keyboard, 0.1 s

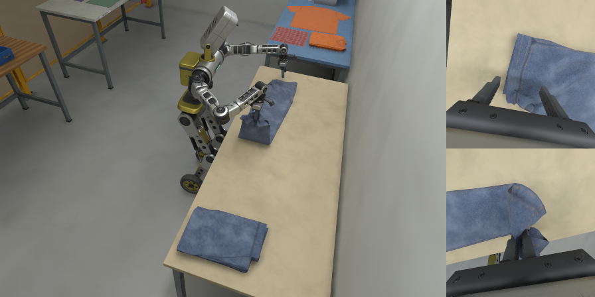R 258 1205 1456, -1 100 -5, -32 -5 -95, 8. L 543 1306 2129, 19 98 -6, -31 0 -95, 81. Base. Camera 2205, 3 72 70, 100 -4 0

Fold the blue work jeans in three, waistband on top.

R> d4 r5 w12 x4 L> d2 r1 s2 l1 z3
